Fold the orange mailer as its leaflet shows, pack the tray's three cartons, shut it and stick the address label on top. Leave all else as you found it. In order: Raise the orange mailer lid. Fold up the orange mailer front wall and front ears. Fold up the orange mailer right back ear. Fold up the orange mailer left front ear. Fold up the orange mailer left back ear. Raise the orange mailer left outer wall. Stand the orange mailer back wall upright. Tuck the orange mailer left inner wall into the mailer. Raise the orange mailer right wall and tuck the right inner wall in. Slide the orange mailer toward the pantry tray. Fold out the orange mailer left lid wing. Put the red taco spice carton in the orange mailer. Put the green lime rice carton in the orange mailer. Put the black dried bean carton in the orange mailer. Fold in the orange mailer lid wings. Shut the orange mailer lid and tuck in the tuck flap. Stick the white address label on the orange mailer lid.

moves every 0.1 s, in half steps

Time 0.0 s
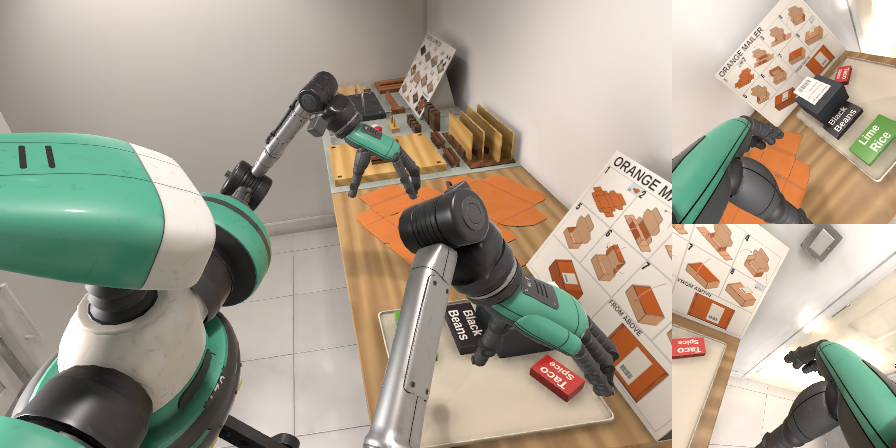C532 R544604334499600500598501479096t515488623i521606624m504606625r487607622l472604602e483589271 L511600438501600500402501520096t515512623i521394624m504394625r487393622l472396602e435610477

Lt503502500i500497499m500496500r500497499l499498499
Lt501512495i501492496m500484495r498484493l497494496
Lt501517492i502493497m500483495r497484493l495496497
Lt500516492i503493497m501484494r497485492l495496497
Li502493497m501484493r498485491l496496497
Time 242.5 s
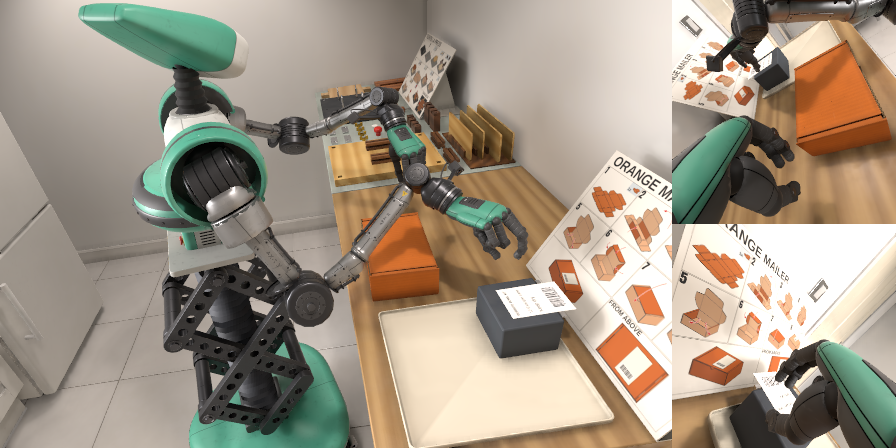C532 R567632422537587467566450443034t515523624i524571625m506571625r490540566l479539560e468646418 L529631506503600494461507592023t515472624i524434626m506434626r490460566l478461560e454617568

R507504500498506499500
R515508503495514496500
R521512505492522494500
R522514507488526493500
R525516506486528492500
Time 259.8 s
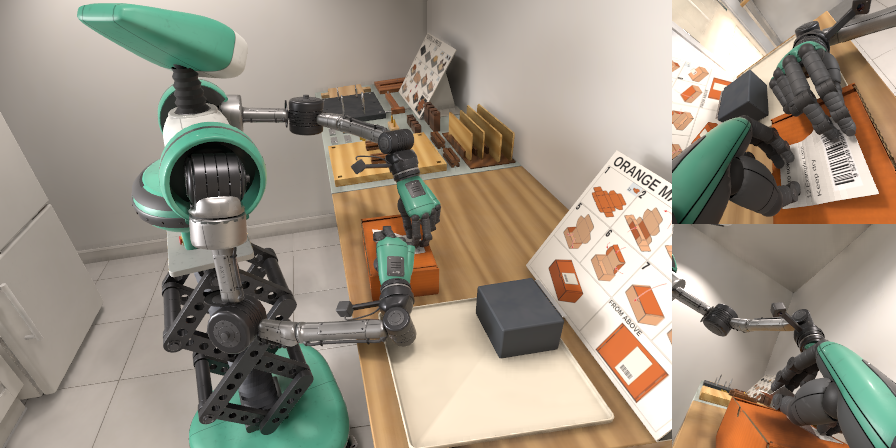C532 R508639449489535593518408536000t515542624i523556625m507557625r490543556l478542551e432653411 L528642456500600502466498594022t515472624i523435625m506435625r490460566l478461560e469594543

Rt500497500i500503500m500503500 Li501494502
Rt500488500i500508500m500508500r500498503l500499501
Rt501484500i500508500m500508500r500497504l501498505 Li501493502
Rt501483500i500506500m500506500r500498506l500499504 Lm501496502
Rt500487499l500499503 Li502493501
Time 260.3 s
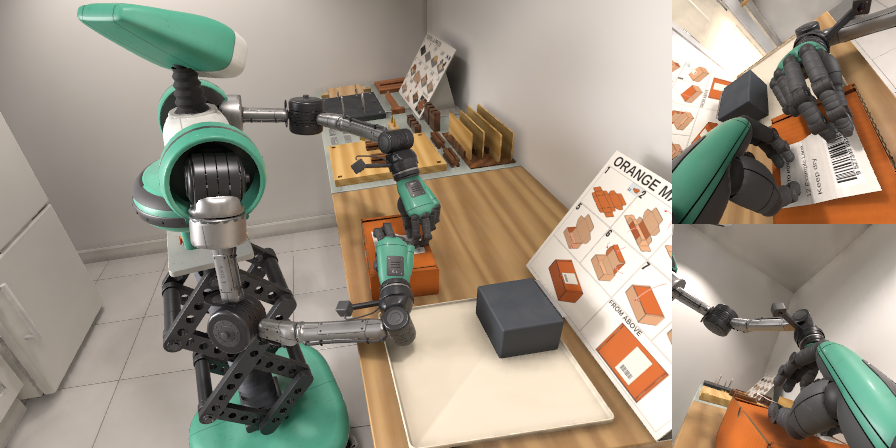C532 R508639449489535593518408536023t516527624i523565625m507566625r490540560l478540555e432653411 L528642456500600501466499594023t515472624i523435625m506434625r490460566l478461560e469594543

Rl500500502
Rr500500502
Rt499498500r500500502l501500502
Rt499499501r500500502 Lm500497503
Rt499500501r500500502l500500502
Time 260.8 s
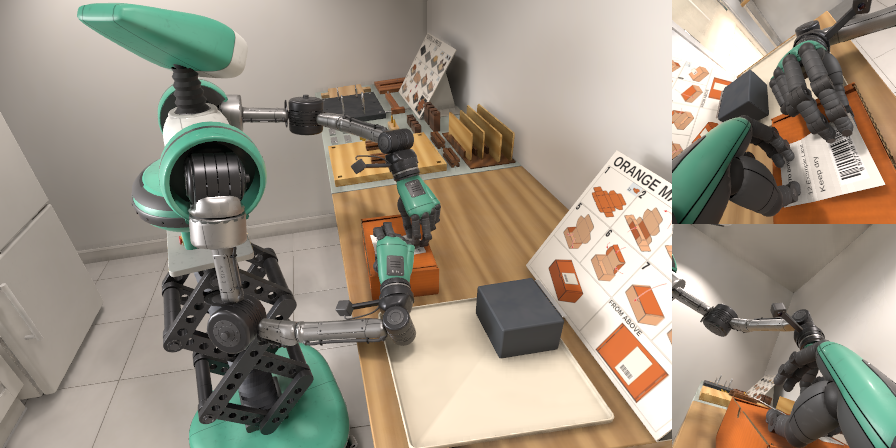C532 R508639449489535593518408536028t516523623i524566625m507566625r490540564l479540558e432653411 L528642456500600502466499594023t515472624i524434625m507434625r490460566l478461560e469594543

Rt499501501r500500502
Rt499502501
R503500500t499502501 Li500495502
R498498499t500503501l501499501
R493498500t500503501 Lm500495503
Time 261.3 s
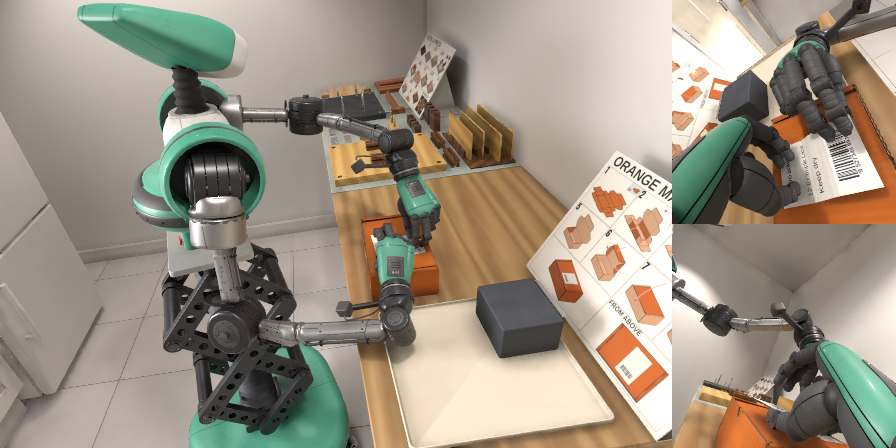C532 R508639448489535593518409536026t514525625i524566625m507566625r490540566l478539559e432653411 L528642456500600502466499594023t515472624i524434626m506435625r490460566l478461560e469594543

R483496500t500503500e477498491
R474494498e466490475 Lm500495502
R469488495t505503500e463488473
R465482490t510503500e466488482
R465478487t515504500e467492491 Li500494501m500494502
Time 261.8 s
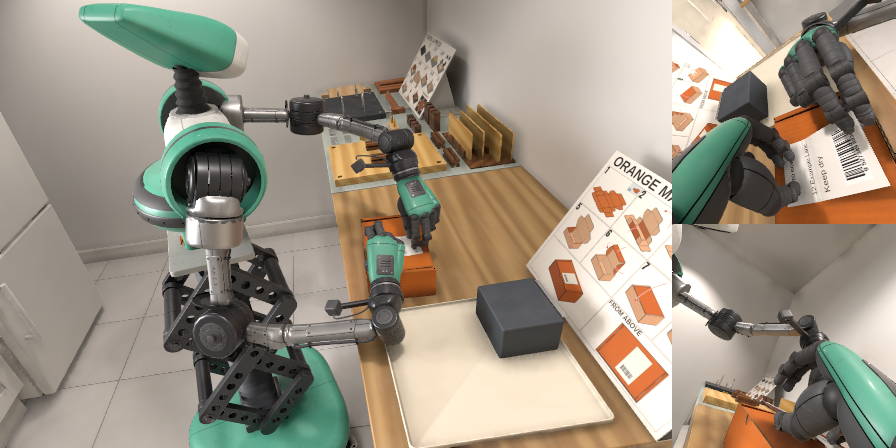C532 R502637448490535593517408536026t506525624i523566625m507566625r490540566l479539560e425651407 L528642456499600501466499594023t515472624i524434626m506434626r490460566l478461560e469594543

R468476486t515505500
R481484489t503501500 Li500495500
R493492492t498499500
Rt496498500 Li500497500m501497501
hold
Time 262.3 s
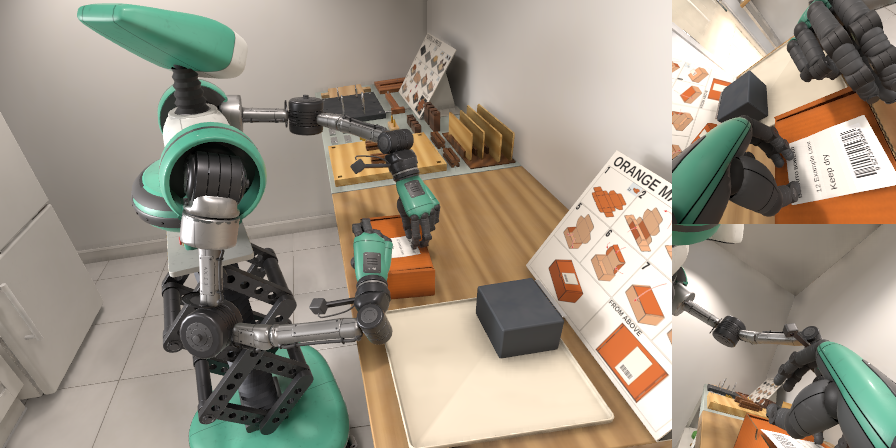C532 R497633446489535593518408536023t516528624i523566625m507566625r490540566l479539560e421650406 L527642456500600501466499594024t515472624i524433625m506433625r490460566l478461560e469594543

hold
hold
Li500498501
R507502500 Lm500497502
hold
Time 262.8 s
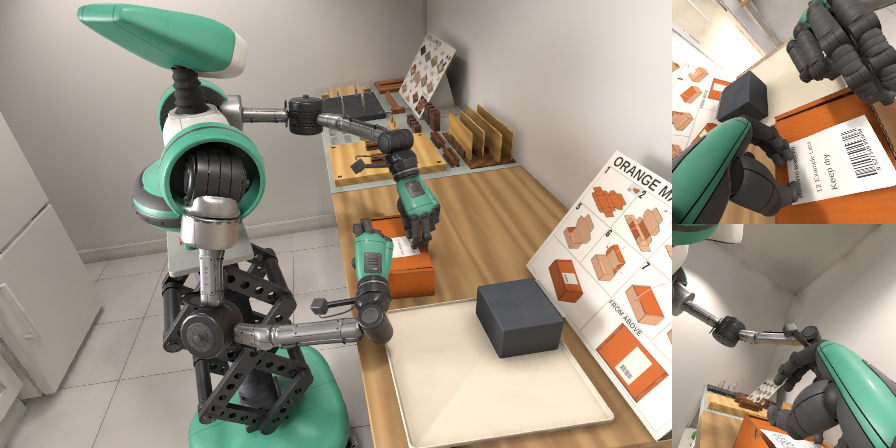C532 R497633446489535593518408536024t515527624i523566625m507566625r490540566l479539560e421650406 L528642456500600501466499594024t515472624i524433625m506433625r490460566l478461560e469594543

hold
Li500498501
hold
R503498500t500498500i500502500m500502500 Li501499501m501497502
R504482495t500492500i500508500m500508500 L502512504506504502500
R503464485t500487500i500513500m500513500 L502502504508508503500
R502450464t500483500i500517500m500516500 L496496502508508503500
